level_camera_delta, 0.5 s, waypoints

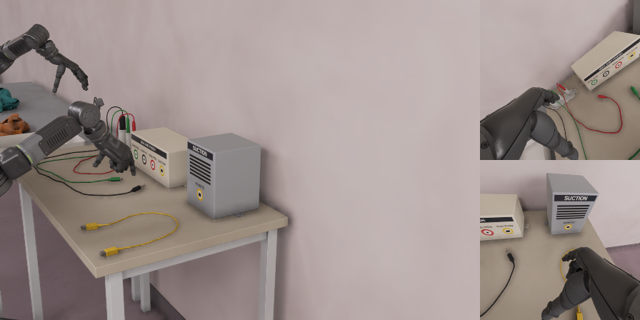R -372 549 1602, -23 89 40, 97 24 5, 72, tips 15 -12 123, 15 105 124, 6 44 74, -10 40 66, -22 39 60. L -638 394 2079, 0 100 0, -83 0 -55, 96, tips 15 12 123, 21 -106 124, 4 -106 125, -13 -107 122, -28 -104 102. Base. Camera 702, 1 31 95, 100 -2 0

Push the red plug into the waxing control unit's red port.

R478526645501497500501t500500500i500500500m500500500r500500500l500499500 L501500501 B500500500
